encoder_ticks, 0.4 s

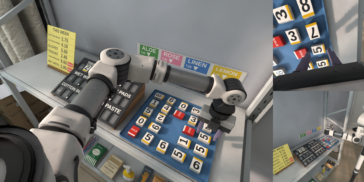R joints -21 92 98 95 88 82 -69, 725 -231 46, 0 0 -100, -6 -100 0, 54. Torso joints 576. Base. Camera 277 -149 567, 66 36 -66, 50 -87 2
1806,3098,3166,3124,3052,2979,1258,54,576,0,0,2048

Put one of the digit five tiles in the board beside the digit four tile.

1806,3086,3181,3126,3067,2965,1249,54,576,0,0,2048
